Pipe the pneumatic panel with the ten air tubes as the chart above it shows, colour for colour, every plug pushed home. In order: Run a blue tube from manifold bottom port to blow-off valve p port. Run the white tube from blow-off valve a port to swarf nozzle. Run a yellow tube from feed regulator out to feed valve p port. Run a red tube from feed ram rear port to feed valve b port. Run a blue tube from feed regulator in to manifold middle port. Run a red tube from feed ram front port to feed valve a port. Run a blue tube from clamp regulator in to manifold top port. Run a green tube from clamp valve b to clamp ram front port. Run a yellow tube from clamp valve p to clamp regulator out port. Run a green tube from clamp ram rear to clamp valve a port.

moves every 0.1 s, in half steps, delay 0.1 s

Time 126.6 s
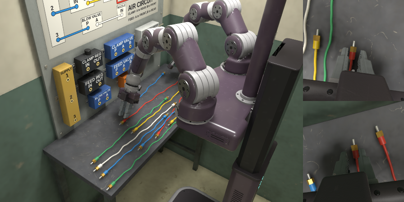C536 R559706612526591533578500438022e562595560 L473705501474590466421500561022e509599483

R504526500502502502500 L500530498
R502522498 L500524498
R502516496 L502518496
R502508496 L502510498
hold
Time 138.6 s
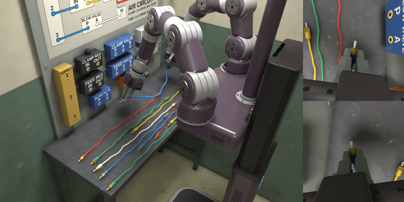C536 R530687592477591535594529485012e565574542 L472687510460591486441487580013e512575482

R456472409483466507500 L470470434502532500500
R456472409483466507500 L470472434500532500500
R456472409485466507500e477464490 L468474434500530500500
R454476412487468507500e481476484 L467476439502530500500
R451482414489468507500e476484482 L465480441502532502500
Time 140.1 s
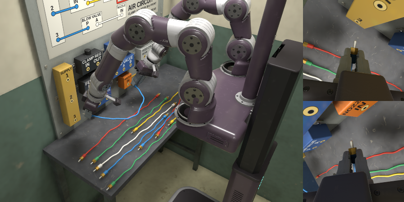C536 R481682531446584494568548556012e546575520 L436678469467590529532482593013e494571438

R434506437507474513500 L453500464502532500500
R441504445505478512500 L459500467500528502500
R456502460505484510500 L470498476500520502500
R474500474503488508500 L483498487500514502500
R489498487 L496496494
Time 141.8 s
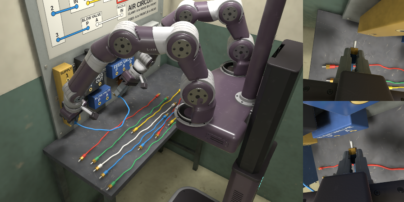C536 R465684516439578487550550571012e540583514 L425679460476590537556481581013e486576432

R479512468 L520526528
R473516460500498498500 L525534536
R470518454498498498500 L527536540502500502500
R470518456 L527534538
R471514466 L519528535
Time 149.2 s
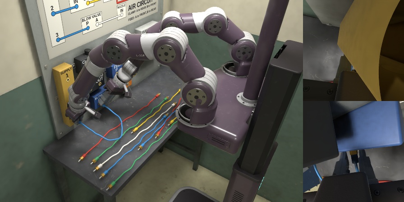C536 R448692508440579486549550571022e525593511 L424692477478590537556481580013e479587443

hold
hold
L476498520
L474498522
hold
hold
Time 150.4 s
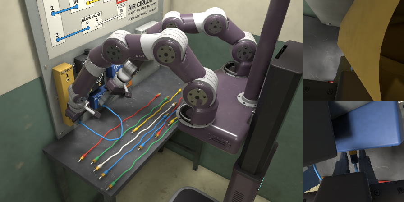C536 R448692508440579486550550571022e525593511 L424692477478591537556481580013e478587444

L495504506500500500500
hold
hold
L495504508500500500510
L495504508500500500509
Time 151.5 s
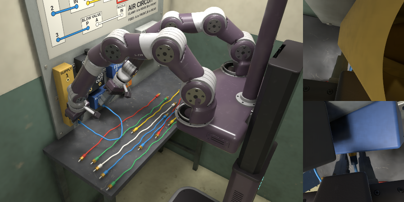C536 R448693508441579486550550571022e525593511 L424692476479591536556481580022e478586443

R528508474
R510514477
R501512490
hold
hold
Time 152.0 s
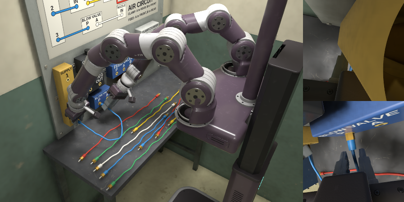C536 R452695503441579486550550571022e529594507 L424692476479591536556481580022e478586443

R500498502500500500478
hold
hold
hold
hold
hold
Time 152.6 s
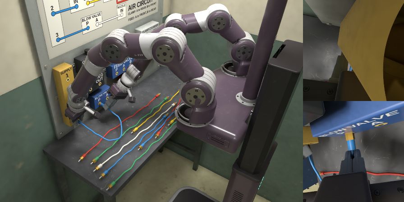C536 R452695503441579486550550571005e529594507 L424692476479591536556481580022e478586443

hold
hold
R502500500
R504498498
hold
R502500498
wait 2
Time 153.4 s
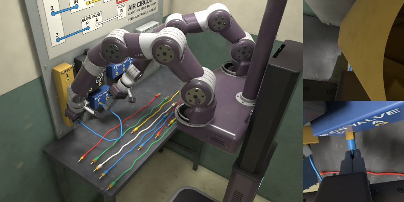C536 R452695502440579486550550571005e529594507 L424692476479591536556481580022e478586443

R496500504
R489500509
R485498513
R479496516
R477496516
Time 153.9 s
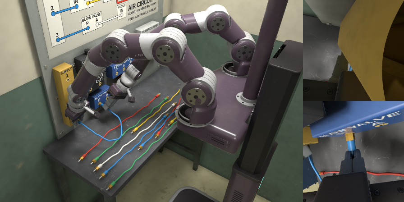C536 R452695503442580485550550571005e527593508 L424692476479591536556481580022e478586443

R475496516
R475494516
hold
hold
R491494507
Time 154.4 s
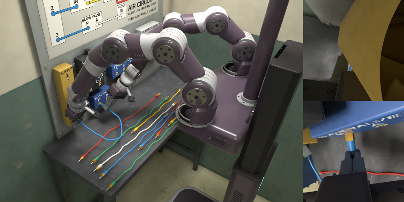C536 R452695503443580484550550571005e526593508 L424692476479591536556481580022e478587443

R502496498
R506500496
hold
R500500500
R496500502
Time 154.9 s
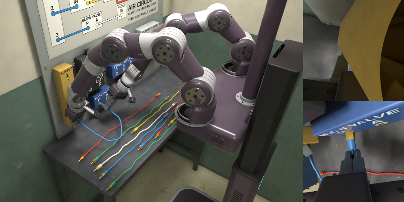C536 R452695502440579486550550571005e529593507 L424692476479591536556481580022e478586443

hold
R498498502
hold
hold
R498498502498500500521
hold
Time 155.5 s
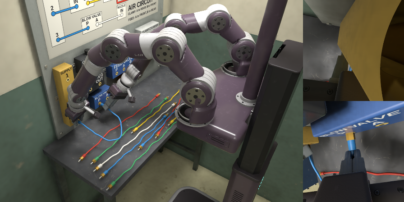C536 R452695502441579486550550571005e528593507 L424692476479591536556481580022e478586443

hold
hold
R504496504 L494498504
R510490505 L496492500
R519480508500502500500 L499478492500498502500
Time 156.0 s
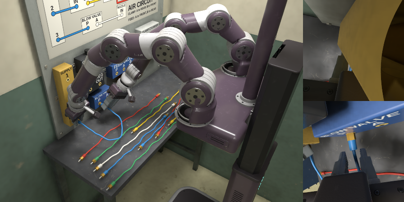C536 R452694503441579485550550571026e528593507 L424692476480591536556481580022e478586443

R531472511502504498500 L506464481500494504500
R542466517502510496500 L516460471500488502500
R546468524501518494500 L527468464498482502500
R549476530501526490500 L531480461496476500500
R549482534501532488500 L535490461496470500500
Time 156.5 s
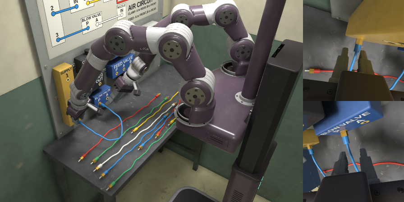C536 R461687508442581492559548565026e535584508 L428685470475591533548482586022e482578440

R547486534503534488497 L535496459496466500500
R549486534503536486500 L538496457494464501500
R551486534503536486500 L540496454494464501500
R551484534503536486500e526484494 L540496456494466501500
R549484534503536486500e518482496 L538498457494466499500
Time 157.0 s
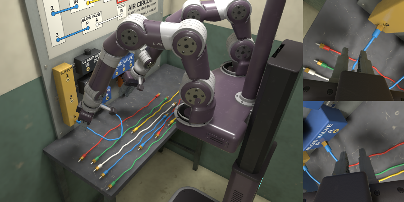C536 R475682518454588512583538541023e546578506 L438684457465592518515486598022e493571437

R549484536503536486500e516484497 L538498457494466499500
R549486536505536486500e512482499 L540498456494466501500
R551484534505536486500e510482499 L540496454494466501500
R553484532503536486500e510484501 L538496457494466501500
R555488531503536486500e508490503 L537498459494466501500
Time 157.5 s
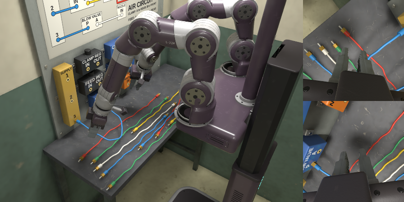C536 R488678527472592527596526512023e550573506 L448683445462592502484491598022e502569435

R561498529503536486500 L531504463494464501500
R568510526503536486500 L521510468494464499500
R576522524503536488500 L512514475494466499500e479506514
R586532519505536486500 L506518479494466501500e473512516
R590534516505536486500 L502522482494466501500e473516518
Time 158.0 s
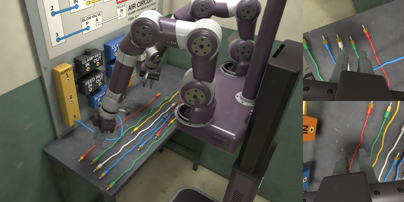C536 R504681533491594534597515483023e552573507 L452686438464592487456495589022e501569436

R590536516503536486500 L502522482494466501500
R590536516503536488500 L502520482494466501500
R590536516503536488500 L502520482494466502500
R583538513503532488500 L503524484494470502500
R573542510503528488500 L503532486496474500500
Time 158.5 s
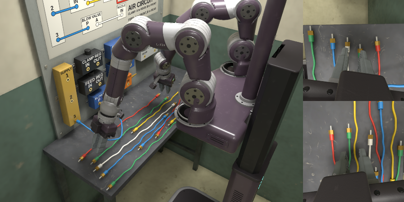C536 R530693538517592535586504450023e554579510 L452693432471591471428499569022e493576441

R557546509501522490500e481534516 L503538490498480500500e484520505
R535550505501514494500 L501544494498486500500
R518544502 L502542496
R508532499500502500500 L502530498
R506518498 L504516500500500502500
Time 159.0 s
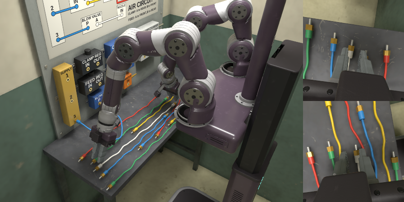C536 R538705540526590534580500439023e550589513 L452704430475591466420501560022e489586443

R502506500
hold
hold
hold
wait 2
R504498498
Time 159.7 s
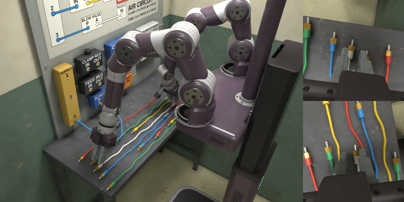C536 R538706540526591534580500440023e549589513 L452705431475591466420500560022e489587443

L502498498
hold
hold
hold
R515498513500502500477 L504500500
R528500526e504492522 L504500498
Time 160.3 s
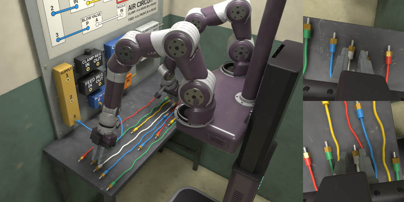C536 R538706540526591534580500439023e550589514 L452705430475591466420500560022e489587443

R535508533500502502500e500496528 L504500498
R531516534e504508526 L504500498
R524524524502502500500 L504500498
R515528513 L504500496
R506526503 L502504496
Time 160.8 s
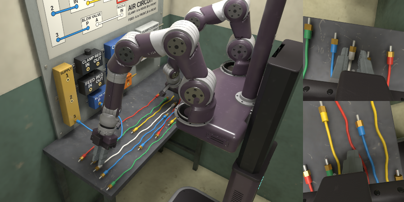C536 R546710547526591533578500438000e551592520 L453706430475591466420500560022e489588442

R504520500 L502508498
R502510500 L502510500
R502508500500500500522 L502512502
R502508498 L502512502
R503508494 L502510500
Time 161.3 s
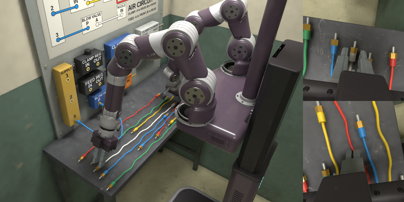C536 R545712548526590534578501438017e550594520 L453708429475591466420500560022e488590442

R499508488498500502500 L502510500
R492508479 L502510500
R479508468 L502510500
R471508460 L500510500
R471508460 L500508500
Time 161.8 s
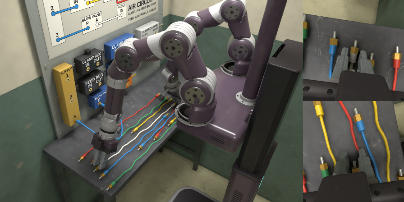C536 R543713544527590534579500438022e548594517 L453712429475590466420500560022e488594443

R475508468 L502504500
R484508481 L502500500
R493508493
hold
R500508498500500504478 L502500500500500500478
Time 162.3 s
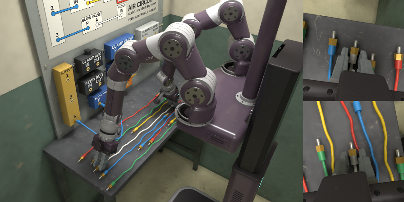C536 R538713538527590534579499438022e545595513 L453713429474590466420500560022e488595443

hold
hold
hold
hold
hold
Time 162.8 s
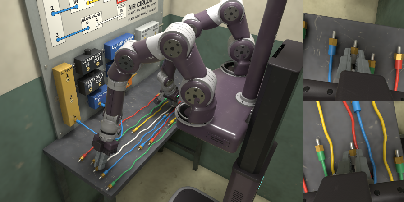C536 R538713537527590534579500438013e545595512 L453713429474590466420500560013e488595443

hold
R500500498 L502490498
R502488496 L506480498
R505468494498498502500 L510462495502502500500
R509448491498496502500 L515446493502506500500
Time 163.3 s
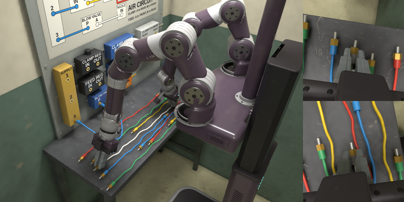C536 R538711537526591534579501438013e546594512 L454710429474591466420500561013e489593442

R507434489500490502500 L523434492502512500500
R501428492500480504500 L524426496504518502500
R490428497499472506500 L521430506506524501500
R480436504499468506500 L514438519506530499500
R471450512501466506500 L503452534508532499500
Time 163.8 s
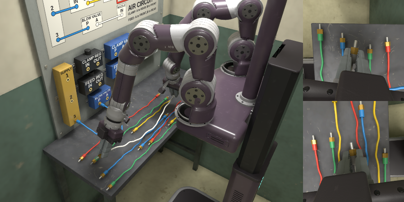C536 R537693535515592536588505453013e555578509 L459692429468592475432496573013e500576437

R464462521501466508500 L494464547510534499500
R460472527499464508500 L485474555510534501500
R460478529499464508500 L483482562510534501500
R458480530501464510500 L481484564510534501500
R458480530501466510500 L481482564510534501500
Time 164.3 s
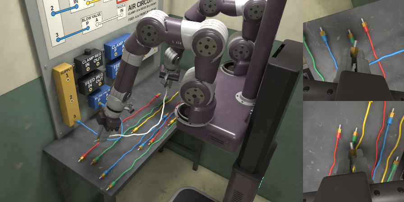C536 R527684541496593537598511485013e561570510 L456685443463593494458489590013e506569437

R460480529499466510500 L483482562510534501500
R460480529499464510500 L483484562510534501500
R458480530499464510500 L481482564510534501500
R460480527499466510500 L483482564510534501500
R462482525501466510500 L487484563510534503500
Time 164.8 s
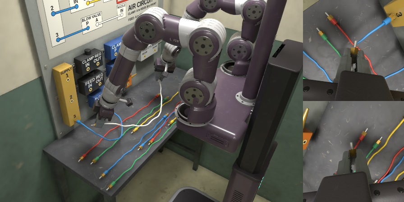C536 R515680549476592531596520518013e563568515 L450680460463592513488481597013e505567439

R464486525501464510500 L491488565510534503500
R468494521499464510500 L498494566510536501500
R469498519499466510500 L504500568510534501500
R469502515499466510500 L508504570510534501500
R471506512499464510500 L512506569510534501500
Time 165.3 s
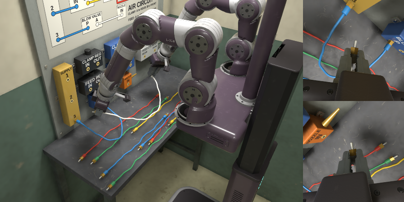C536 R504678556458589518581529551013e561569524 L449679480470589533522473594013e503571443

R471508512499464510500 L516506569510534501500
R473508512499466510500 L516506569512534501500
R477508510499468508500 L515508563510532501500
R481506510501472508500 L513506555508528501500
R487502507501480506500 L510502541508522501500
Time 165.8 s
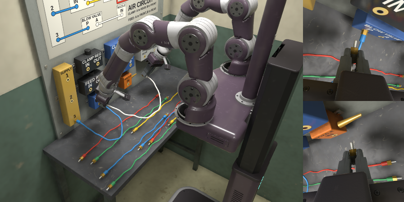C536 R497681559447585502559535573013e558574533 L453682497481586547548466581013e500577448

R492500503500486504500 L506500526506514501500
L503500512
R500498498
hold
L502498498
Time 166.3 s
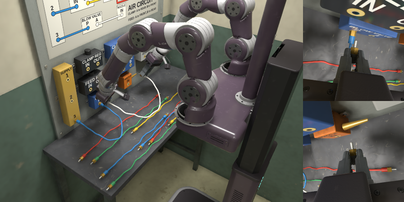C536 R495681559446584499554536576013e557575534 L453682501483585551554464577013e500579449

R500500498 L504498500
R495506490 L509504507
R488512481 L516510519
R480520472 L525516530
R473526464 L531520537500502500500
R470528458 L534524541
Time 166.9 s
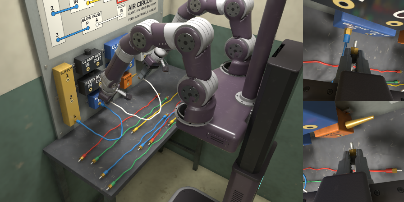C536 R492685555446584499554535576013e554579532 L457685506484585550553465577013e502582453

R471528460 L533524539500500498500
R471524470 L523518536
R474518482498498500500 L511514529
R482510496 L500510518
R488504503 L495504510
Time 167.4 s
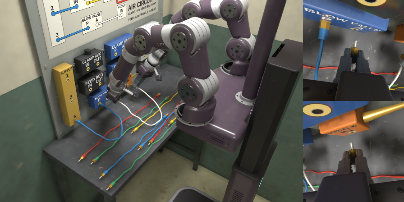C536 R484692547447584498554536576013e548585529 L463691516485585550553464577013e502587459

L496498504
hold
hold
hold
R505496508 L492500495
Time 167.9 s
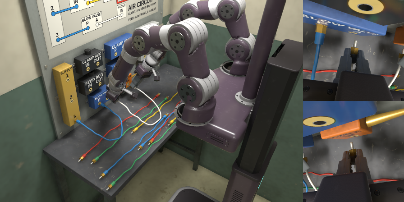C536 R483692548446584498554536576013e547585530 L462691517484585550553464577013e502587460

R509494513 L485500493
R505496512 L488498497
R497498506 L492500501
R494500504 L492500505
R494500502 L494500504
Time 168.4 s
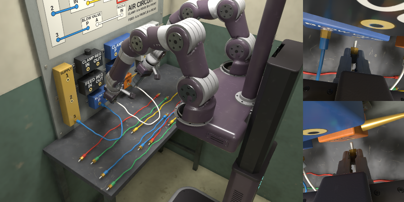C536 R483692551446584498554536576013e547585532 L458692517485585550554464577013e499588460

R492500505 L494500504
R492500505 L492498505
R493498507 L491498507
R491496509 L489498507
R491496507 L491498507
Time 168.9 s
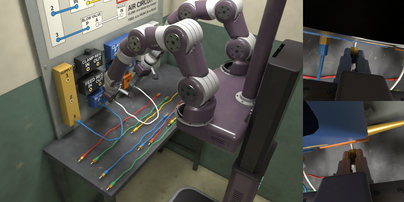C536 R481692552447585498553536576013e545586533 L457692518485585550554464577013e498588461

R493496507502502502500
hold
hold
R489496509 L489498509
R481496514 L481498514
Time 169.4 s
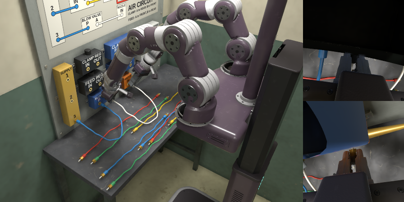C536 R480692552447585498554536576013e544586533 L456692519485585550554464576013e496588462

R477496518 L475498516
R474496520 L472498520
R474498520 L473498518
Le504510498
hold
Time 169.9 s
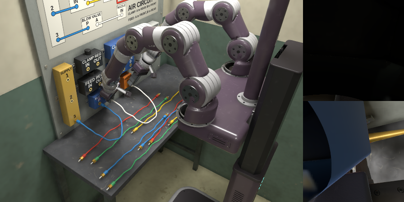C536 R479692553448585497554536576013e542586535 L455692519486586550554464576013e494589464

hold
hold
R491498509 L491496507
R502498500 L500496500
R504498498 L504496498
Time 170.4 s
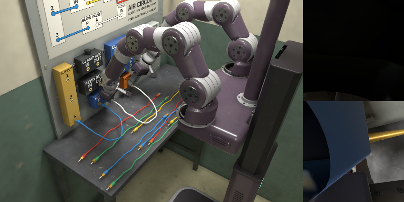C536 R479692553447585497554536576013e544586534 L455692519486585550554464577013e496589463

R504498498
R500498500 L500496500
R496498502 L496496502
hold
hold
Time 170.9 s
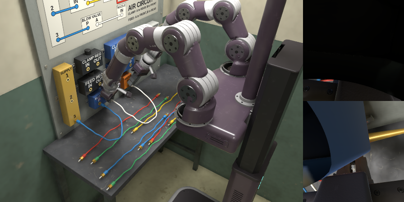C536 R479692553446584498554536576013e544586533 L455692519485585550553464577013e496589463

R498498502
hold
R498498502500500502513 L498496502500500502513
hold
hold
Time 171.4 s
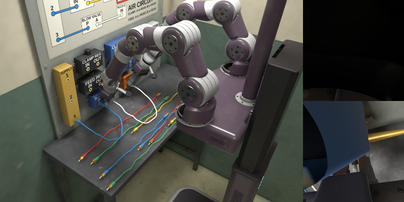C536 R479692553446584498554536576026e544586533 L455692520485585550554465577026e496588463

L500500498
R498496500 L500498498
R504490502 L501492494
R510482503 L503484488
R524470504500504500500 L508474477500496500500
R537464505500508498500 L516466471500492500500
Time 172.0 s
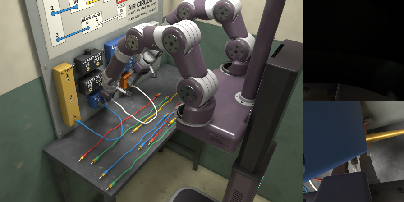C536 R479691554446584498554536576026e545585533 L454691519484585550554465577026e497587462

R549462510502514496500 L523470464496486500500
R557466515501522494497e533460489 L531478461494480499497
R564472519499528492500e533462487 L539488461492472499500
R568476520499532490500e533466485 L545494462490468499500
R570478520501536488500 L547496462490466499500
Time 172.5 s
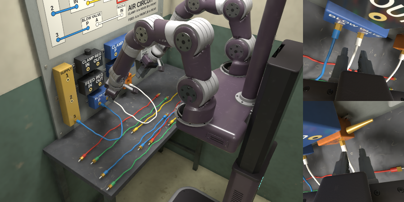C536 R492681558449586507566534567023e554574531 L461684510477587544540467585023e505578457

R570478518501536488500 L547496460490466499500
R570478518501536490500 L547496460490466497500
R568480520501536490500 L547498460490466497500
R566486519501536490500 L541500464490464499500
R562494517501536490500 L535502469490464499500
